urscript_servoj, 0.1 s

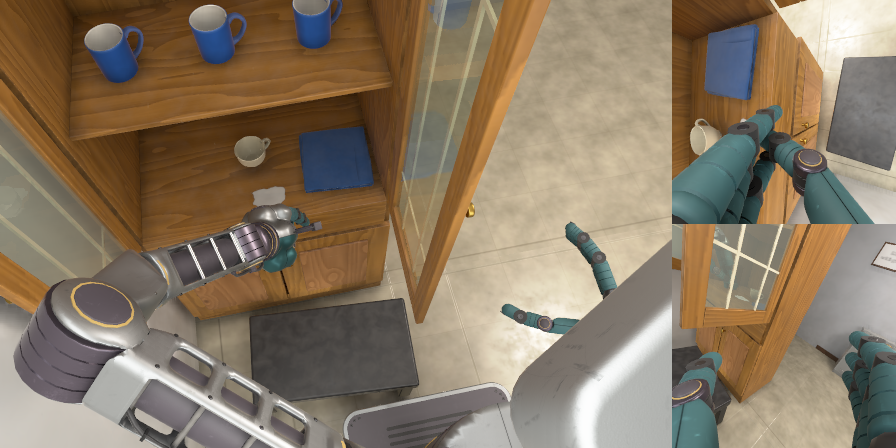R joints 74 61 4 132 -96 -67 36, 454 -264 835, 84 54 -12, 54 -75 39, 202, tips 0 -119 232, 37 116 235, 0 116 235, -37 116 235. L joints 47 44 28 117 64 -9 -100, 698 308 809, 47 -25 -85, -88 -8 -46, 0, tips 0 -28 228, 37 -15 249, 0 -49 253, -37 -15 249. Torso joints 90. Camera 75 277 2034, 45 -6 -89, -19 -98 -3
servoj([1.2966, 1.0695, 0.0758, 2.3002, -1.6783, -1.1688, 0.6258]) # right
rq_move(0) # right
set_thumb([0.000, -0.119, 0.232]) # right
set_index([0.037, 0.116, 0.235]) # right
set_middle([0.000, 0.116, 0.235]) # right
set_ring([-0.037, 0.116, 0.235]) # right
servoj([0.8253, 0.7721, 0.4876, 2.0361, 1.1107, -0.1530, -1.7536]) # left
rq_move(255) # left
set_thumb([0.000, -0.028, 0.228]) # left
set_index([0.037, -0.015, 0.249]) # left
set_middle([0.000, -0.049, 0.253]) # left
set_ring([-0.037, -0.015, 0.249]) # left
set_torso([0.090])

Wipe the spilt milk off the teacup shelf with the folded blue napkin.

servoj([1.2965, 1.0698, 0.0767, 2.3008, -1.6776, -1.1693, 0.6247]) # right
servoj([0.9052, 0.8714, 0.6687, 2.0259, 0.9431, -0.3341, -1.6897]) # left
set_thumb([0.000, -0.056, 0.204]) # left
set_index([0.037, -0.014, 0.249]) # left
set_middle([0.000, -0.022, 0.251]) # left
set_ring([-0.037, -0.014, 0.249]) # left
